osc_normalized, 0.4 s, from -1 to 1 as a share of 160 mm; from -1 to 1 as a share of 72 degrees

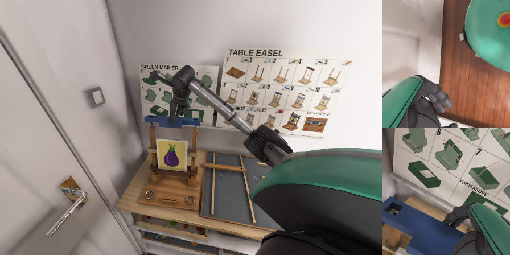R 543 -286 1172, 7 31 -95, 73 -67 -16, 57, tips 15 11 124, 23 83 126, 7 83 125, -10 42 56, -22 41 51. L 4 360 482, -68 16 -72, -73 -9 67, 25, tips 15 -27 124, 21 -67 126, 4 -66 125, -12 -68 122, -27 -70 109. Base. Head -36 31. Camera 84 -53 1451, 68 -50 -53, -59 -81 1

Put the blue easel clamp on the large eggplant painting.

[-0.020, 0.021, -0.159, 0.000, 0.000, 0.000, 0.12, 0.000, 0.000, 0.000, 0.000, 0.000, 0.000, 0.000, 0.000, 0.000, 0.000, 0.000, 0.000, 0.000, 0.000, 0.000, 0.000, 0.000, 0.000, 0.000, 0.000, 0.000, 0.48, 0.000, 0.000, 0.000, 0.000, 0.000, 0.000, 0.000, 0.000, 0.000, 0.000, 0.000, 0.000, 0.000, 0.000, 0.000, 0.000, 0.000, 0.000, 0.000, 0.000]
